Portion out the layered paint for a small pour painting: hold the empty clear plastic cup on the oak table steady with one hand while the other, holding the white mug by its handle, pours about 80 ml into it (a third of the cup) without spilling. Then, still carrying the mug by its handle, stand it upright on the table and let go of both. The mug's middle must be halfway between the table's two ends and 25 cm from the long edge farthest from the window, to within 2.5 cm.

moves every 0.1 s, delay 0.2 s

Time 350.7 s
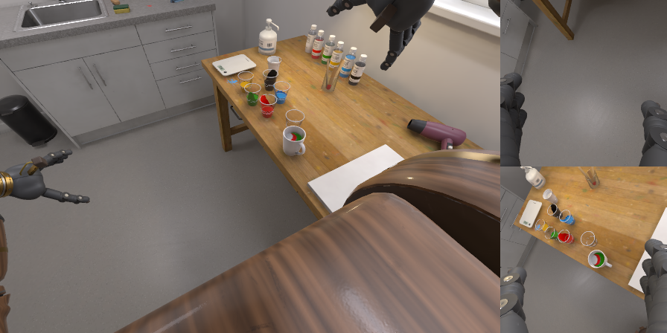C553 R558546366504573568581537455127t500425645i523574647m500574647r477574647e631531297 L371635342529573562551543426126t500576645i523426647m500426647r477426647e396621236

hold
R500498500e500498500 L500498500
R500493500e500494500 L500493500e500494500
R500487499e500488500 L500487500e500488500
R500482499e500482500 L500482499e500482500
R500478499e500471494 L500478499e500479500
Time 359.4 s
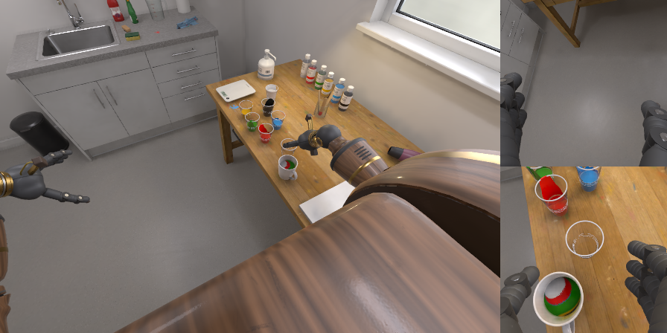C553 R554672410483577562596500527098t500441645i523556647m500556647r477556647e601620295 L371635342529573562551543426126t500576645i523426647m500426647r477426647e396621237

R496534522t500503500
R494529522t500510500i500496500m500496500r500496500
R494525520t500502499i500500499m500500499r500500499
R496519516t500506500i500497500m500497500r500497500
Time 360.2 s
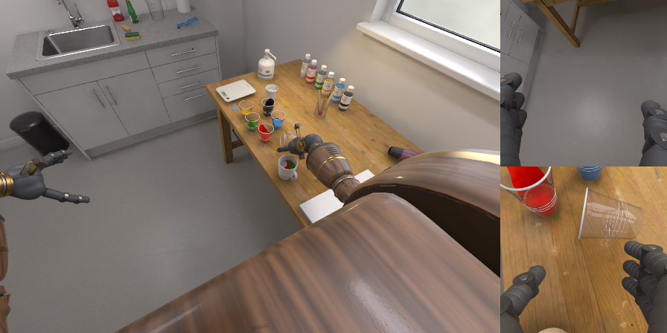C553 R550696426483577562596500527088t500447645i523553647m500552647r477552647e574626309 L371635341529573562551543426126t500576645i523426647m500426647r477426647e396621236

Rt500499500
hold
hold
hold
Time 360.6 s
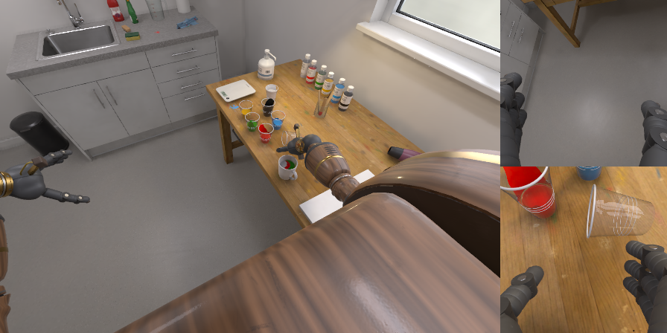C553 R550697427483577562596500526092t500445645i523554647m500554647r477554647e572625310 L371635342529573562551543426126t500576645i523426647m500426647r477426647e396621237

R501497498t500499500i500501500m500501500r500501500
R501494495
R502489491
R504485488m500501500r500501500
R505482487 L500499499
R505481485
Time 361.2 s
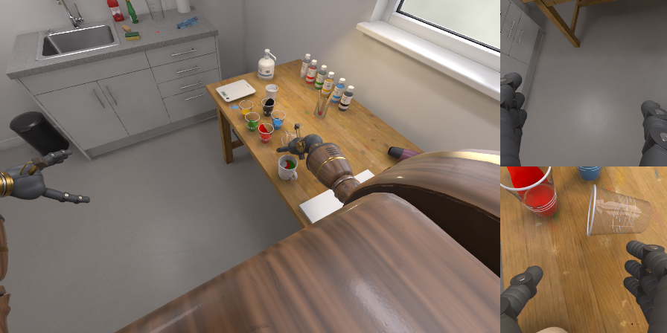C553 R550695425483577562596500526093t500444645i523554647m500554647r477554647e575626307 L371635342529573562551543426126t500576645i523426647m500426647r477426647e396621236

R505481484
R504482485
R504482486
R503484487
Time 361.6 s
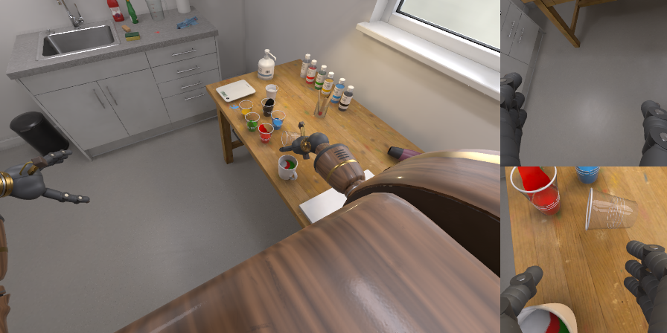C553 R552687418483577562597500526093t500444645i523554647m500555647r477555647e585626301 L371635342529573562551543426126t500576645i523426647m500426647r477426647e396621237

R502489491
R502493494
R501496497
hold
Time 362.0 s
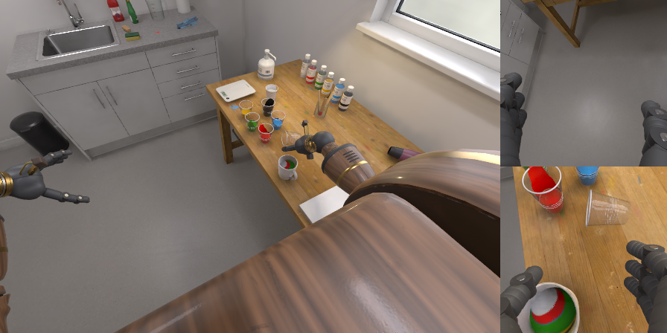C553 R553680413483577562596500526093t500444645i523554647m500555647r477555647e592625297 L371634342529573562551543426126t500576645i523426647m500426647r477426647e396621237

hold
hold
L500501500
L500502500
Re503503501 L500504499e500505500
